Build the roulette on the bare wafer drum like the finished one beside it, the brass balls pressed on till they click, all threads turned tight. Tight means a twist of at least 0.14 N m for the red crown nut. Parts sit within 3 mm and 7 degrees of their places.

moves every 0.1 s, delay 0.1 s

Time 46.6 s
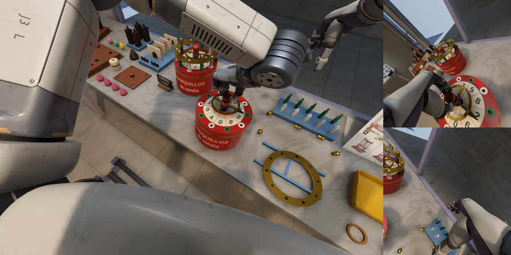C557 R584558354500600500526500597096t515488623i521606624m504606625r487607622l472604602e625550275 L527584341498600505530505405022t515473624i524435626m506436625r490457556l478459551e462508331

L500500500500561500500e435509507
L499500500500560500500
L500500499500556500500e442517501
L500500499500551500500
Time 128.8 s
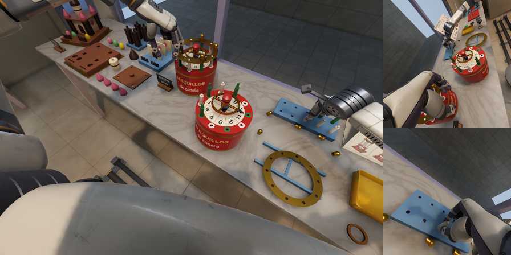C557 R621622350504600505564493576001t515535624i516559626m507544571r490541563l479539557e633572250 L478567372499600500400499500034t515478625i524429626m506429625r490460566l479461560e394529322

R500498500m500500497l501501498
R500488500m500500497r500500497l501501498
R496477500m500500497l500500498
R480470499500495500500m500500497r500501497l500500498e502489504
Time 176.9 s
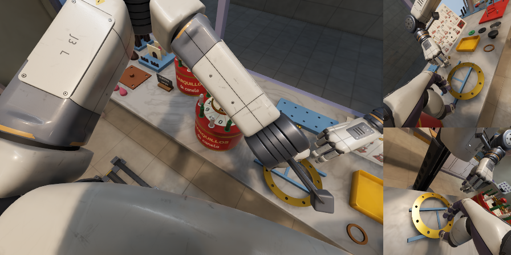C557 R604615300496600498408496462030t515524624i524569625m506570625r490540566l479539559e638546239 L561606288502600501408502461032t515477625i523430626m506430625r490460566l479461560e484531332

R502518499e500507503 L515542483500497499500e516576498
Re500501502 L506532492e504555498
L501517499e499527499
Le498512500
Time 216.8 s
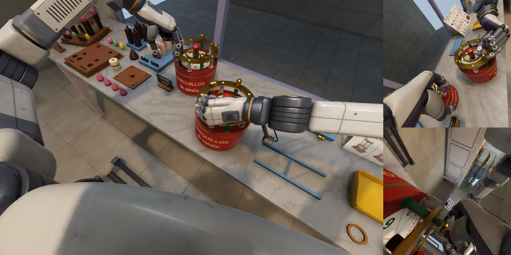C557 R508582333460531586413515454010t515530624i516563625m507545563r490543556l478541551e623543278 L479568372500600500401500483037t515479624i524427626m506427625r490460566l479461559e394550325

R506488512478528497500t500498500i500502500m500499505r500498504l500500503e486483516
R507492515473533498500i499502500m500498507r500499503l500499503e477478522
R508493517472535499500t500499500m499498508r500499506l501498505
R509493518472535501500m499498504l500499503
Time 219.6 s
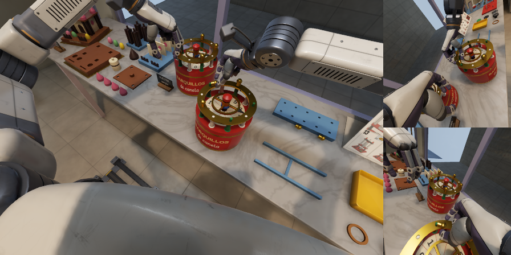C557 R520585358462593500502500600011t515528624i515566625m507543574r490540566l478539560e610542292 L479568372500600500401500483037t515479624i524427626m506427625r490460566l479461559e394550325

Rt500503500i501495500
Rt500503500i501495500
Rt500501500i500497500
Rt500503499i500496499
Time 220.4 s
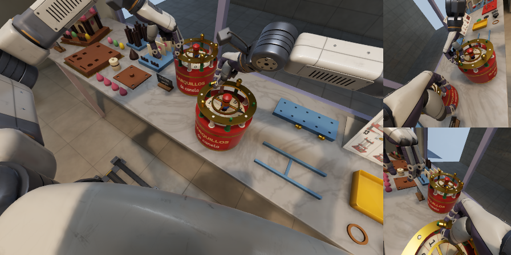C557 R520585359462593501502500600006t515531624i516560625m507543572r490540564l479540558e610542292 L479568372500600500401500483037t515479624i524427626m506427625r490460566l479461559e394550325

R499489500501498497500t500505499i500496499m500500497r500500497l500500498
R498481500501495492500m500500497r500500497l500500498
R494483500503489481500m500500497r500501498l500500498e482471510
R490490499504482470500m500501498l500501498e470465516
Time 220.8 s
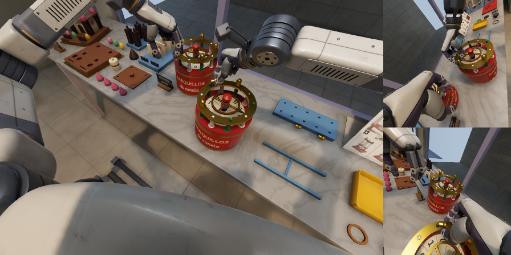C557 R519580359470595500497499600006t515530624i515561625m507543568r490540561l479540555e606535294 L479568372500600500401500483037t515479624i524427626m506427625r490460566l479461559e394550325

R488495498506478464500t501506499r500501499e465464516
R489496498509478463500r500501499
R490497496512478464500
R491498495515478466500t501505499
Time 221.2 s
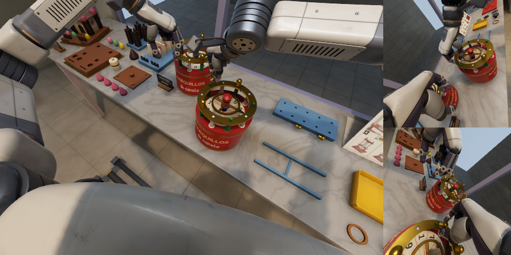C557 R517579358519598509466498594007t515531624i515561625m507544567r490541559l478541554e592522299 L479568372500600500401500483037t515479624i524427626m506427625r490460566l479461559e394550325

R491499495518478467500
R492499495520478468500e474478502
R493500494522478470500e477479500
R494502494522480474500
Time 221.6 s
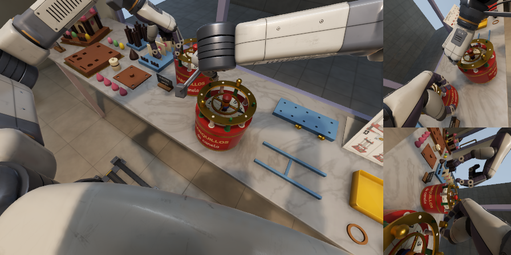C557 R515577358552574543438498578007t516531624i515561625m507544567r490541559l478541553e581513301 L479568372500600500401500483037t515479624i524427626m506427625r490460566l479461559e394550325

R496508496516485482500
R498514498509491489500
R500512500504496495500
hold
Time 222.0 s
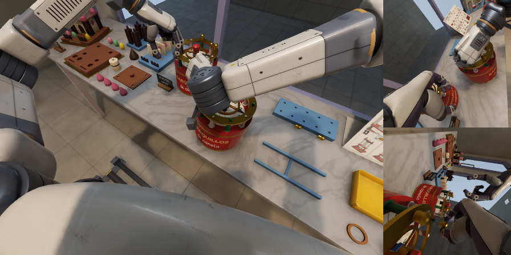C557 R514579357556550566424500565007t516531624i515561625m507544567r490541559l478541553e577513302 L479568372500600500401500483037t515479624i524427626m506427625r490460566l479461559e394550325

hold
hold
hold
R500500500
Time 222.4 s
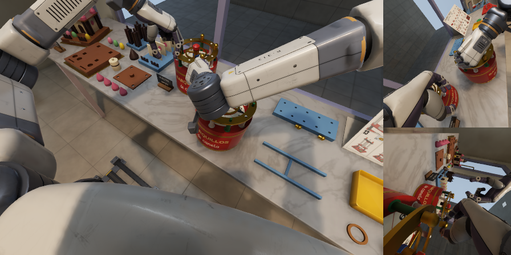C557 R514580357556549567423500564007t516531624i515561625m507544567r490541559l478541553e577514303 L479568372500600500401500483037t515479624i524427626m506427625r490460566l479461559e394550325

R500500500500500502500
R500501500501500503500
R500503500
R500505500500500501500
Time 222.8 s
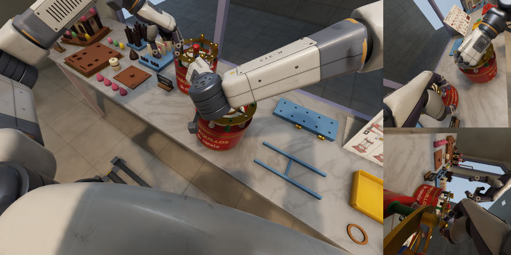C557 R514581357555550567423498564007t516531624i515561625m507544567r490541559l478541553e578514303 L479568372500600500401500483037t515479624i524427626m506427625r490460566l479461559e394550325

R500506500
R500506500
R500506500
R500504500
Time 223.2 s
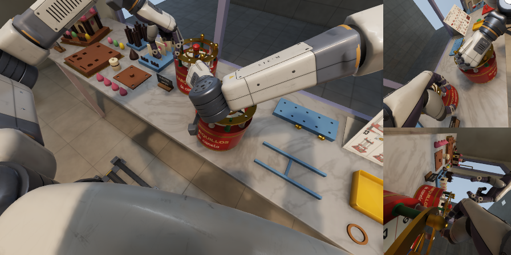C557 R513583357555550567423497564007t516531624i515561625m507544567r490541559l478541553e578516303 L479568372500600500401500483037t515479624i524427626m506427625r490460566l479461559e394550325

hold
hold
R500497500
R500493500
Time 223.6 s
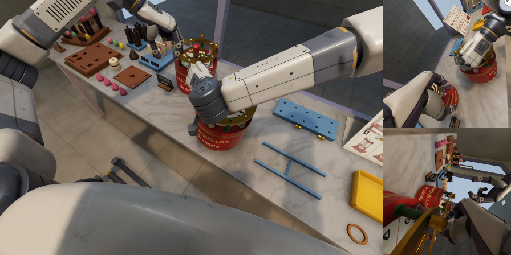C557 R513583357555550567423498564007t516531624i515561625m507544567r490541559l478541553e577517304 L479568372500600500401500483037t515479624i524427626m506427625r490460566l479461559e394550325

R500490500t499505498e500491496
R500491500
R500494500
hold
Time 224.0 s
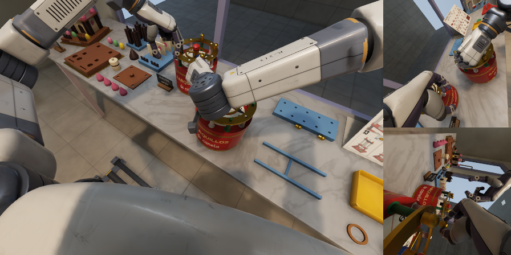C557 R513580357555550567423497564007t515531624i515561625m507544567r490541559l478541553e578514302 L479568372500600500401500483037t515479624i524427626m506427625r490460566l479461559e394550325

hold
hold
hold
R500501499502500503500
R500503499503500506500
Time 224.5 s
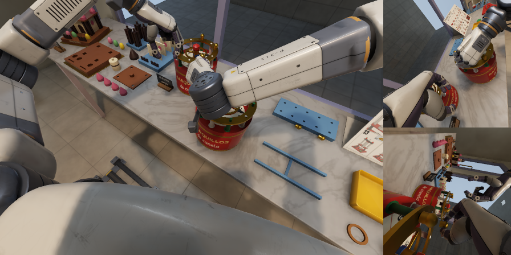C557 R513580357555550567423497564007t515531624i515561625m507544567r490541559l478541553e578514302 L479568372500600500401500483037t515479624i524427626m506427625r490460566l479461559e394550325

R501503500
R501503501501500502500
R500503500
R500503500
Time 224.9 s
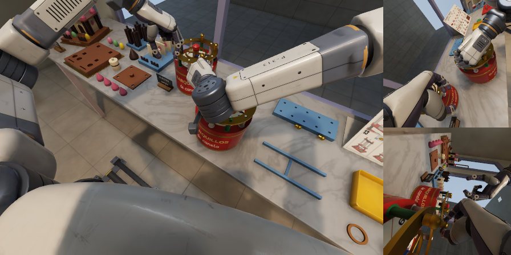C557 R513581357552551569424491564007t515531624i515561625m507544567r490541559l478541553e579517303 L479568372500600500401500483037t515479624i524427626m506427625r490460566l479461559e394550325

R500502500
R500502500
R500504500
R500505500
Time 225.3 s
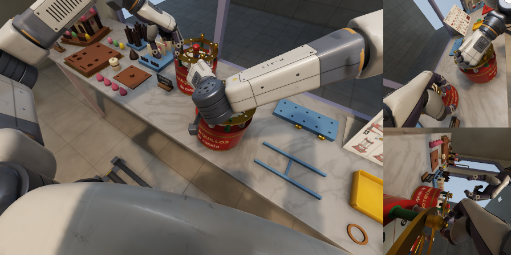C557 R513582357552551569424491564007t515531624i515561625m507544567r490541559l478541553e579517303 L479568372500600500401500483037t515479624i524427626m506427625r490460566l479461559e394550325

R500505500
hold
hold
R500501500
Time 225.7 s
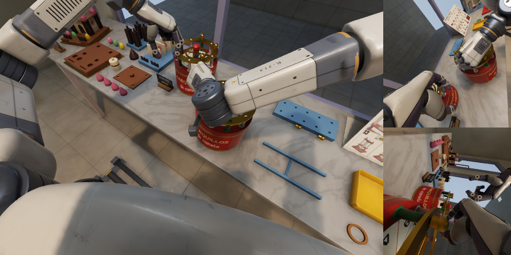C557 R513584357552551569424491564007t515531624i515561625m507544567r490541559l478541553e579518304 L479568372500600500401500483037t515479624i524427626m506427625r490460566l479461559e394550325

Rt502505499
hold
R500502499
Rt501506499
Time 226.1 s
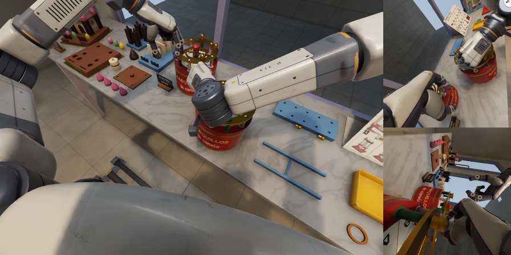C557 R513584357552551569424491564007t515531624i515561625m507544567r490541559l478541553e579518304 L479568372500600500401500483037t515479624i524427626m506427625r490460566l479461559e394550325

R500500500t501507498i501493498
Rt501508498i501492498m500500498r499501498l500500499
Rm500500497l500501498
Rr500501498
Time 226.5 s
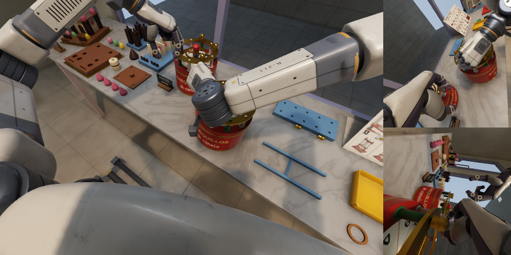C557 R513584357552551569424491564006t515532624i515561625m507544565r490542558l478541553e579518304 L479568372500600500401500483037t515479624i524427626m506427625r490460566l479461559e394550325

Rm500501498r500501498
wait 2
Rt501504499i501496499
R500499500t500499500i500501500m500499501r500500501
R500498500t500497500i500502500
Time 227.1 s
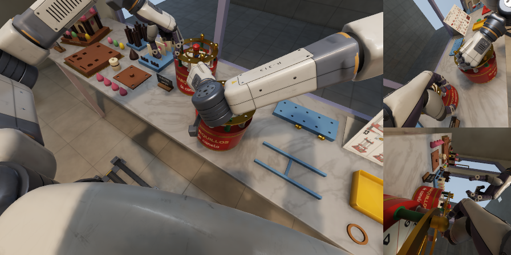C557 R513584357552551569424491564007t515531624i515561626m507545563r490543556l478542551e579518304 L479568372500600500401500483037t515479624i524427626m506427625r490460566l479461559e394550325

R500497500t500499500
R503490499t500499500i500501500
R507480499498500501500t500496500i500505500l500500501
R525477498493499504500t500494500i500508500m500500502r500498503l500500503
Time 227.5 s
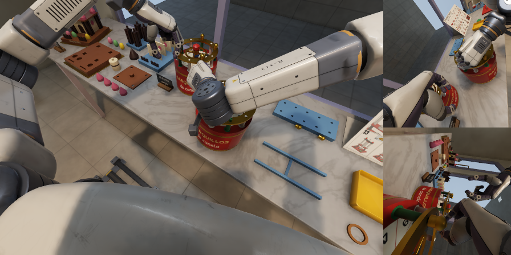C557 R514581357552551568424491564009t515529624i516563626m507544564r490543557l478542551e582516302 L479568372500600500401500483037t515479624i524427626m506427625r490460566l479461559e394550325

R549480496487499508500m499499507r500499503l501498505e563485461
R568485493482498511500t500496501m499499507r500497504l500499503e577489445
R573488492481498512500m500500507r500498504l501497504e573494436
R574490492481498512500m500500502e563500433
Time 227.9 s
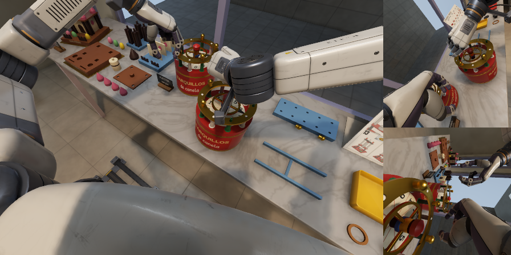C557 R531575355545566560423495564018t515524624i515571626m506543570r490541560l478540556e602512289 L479568372500600500401500483037t515479624i524427626m506427625r490460566l479461559e394550325

R572493493482498511500m500500502r500500502l501499503e550504436
R571496493483499511500m500500502r500500502
R573502493483499510500
R571512493483498509500r500500502l500500501
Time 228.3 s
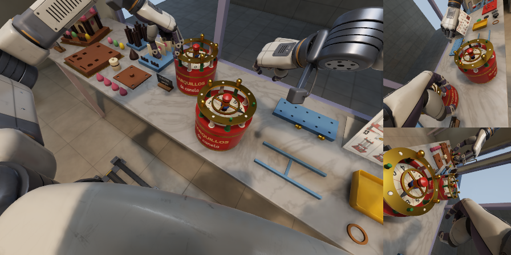C557 R564572351530587539422498563020t515522625i516571626m506543573r490539564l479539559e627516258 L479568372500600500401500483037t515479624i524427626m506427625r490460566l479461559e394550325

R567524494483497509500r500501501
R559537495484498508500r500501501
R552548496485498507500e509528496
R545555496487498506500e505525503
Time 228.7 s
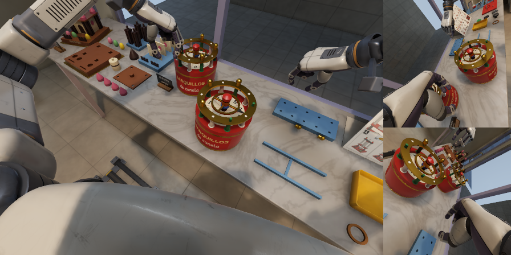C557 R587581348519596521421502561020t515522625i516571626m506543574r490540566l479539560e633526251 L479568372500600500401500483037t515479624i524427626m506427625r490460566l479461559e394550325

R542558496488498506500e503526507
R540559496488499506500e501528512
R537557497489499505500e498526516
R528550498492499503500e497523515
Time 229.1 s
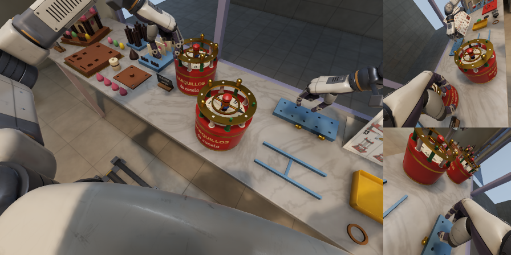C557 R607608345508600502419506559020t515522625i516571626m506543574r490540566l479539560e634540256 L479568372500600500401500483037t515479624i524427626m506427625r490460566l479461559e394550325

R515539499496499501500e497517512
R505523499e498508507
R501510499500500500500
hold
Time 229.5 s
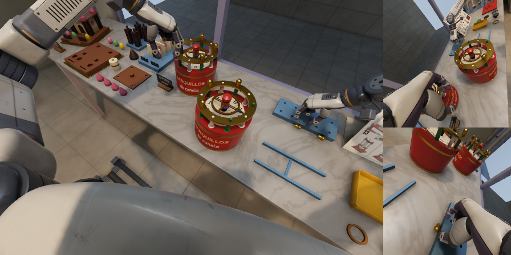C557 R613622344506600496418507557020t515522625i516571626m506543574r490540566l479539560e633545259 L479568372500600500401500483037t515479624i524427626m506427625r490460566l479461559e394550325

hold
hold
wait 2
R500498500
hold
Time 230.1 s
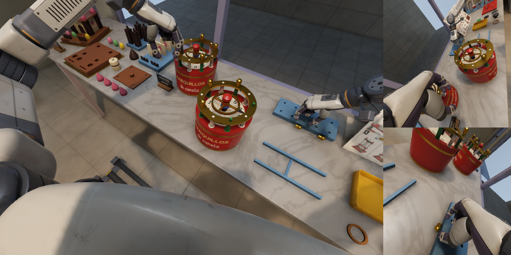C557 R613622344506600496418507557020t515522625i516571626m506543574r490540566l479539560e633544259 L479568372500600500401500483037t515479624i524427626m506427625r490460566l479461559e394550325

hold
hold
R500511499
R500522499
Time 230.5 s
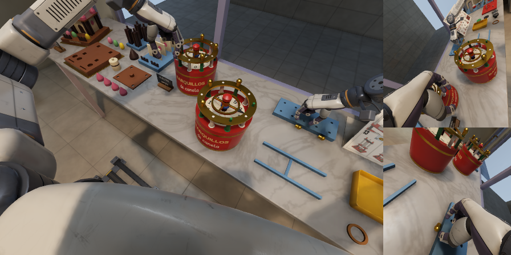C557 R613623344506600496418507558020t515522625i516571626m506543574r490540566l479539560e633545259 L479568372500600500401500483037t515479624i524427626m506427625r490460566l479461559e394550325

R500527499
R501523500t500507500i500494500
R501514500
Rt500506500i500494500
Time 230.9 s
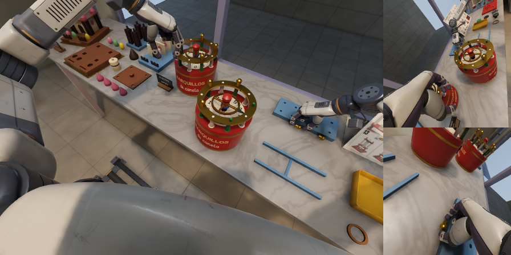C557 R613632344506600496418507557016t515525625i516569626m506543574r490540566l479539560e633549260 L479568372500600500401500483037t515479624i524427626m506427625r490460566l479461559e394550325

Rt500506500i500494500
Rt500506500i500496500
Rt500504498i500495498
R501502499t501508497i501490497m500500498r500500498l500501498
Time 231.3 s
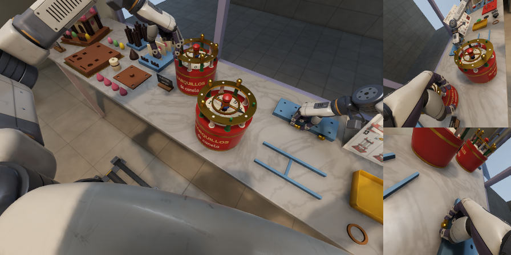C557 R613632344506600496418507557010t515530625i515566626m506543574r490540566l479539560e633550260 L479568372500600500401500483037t515479624i524427626m506427625r490460566l479461559e394550325

Rt501511496i502487496m500500497r500500497l501500497
Rl501500497
Ri501490497m500500497r500500497l501501497
R500499500t501508498i501492498m500500497r500500497l501500497
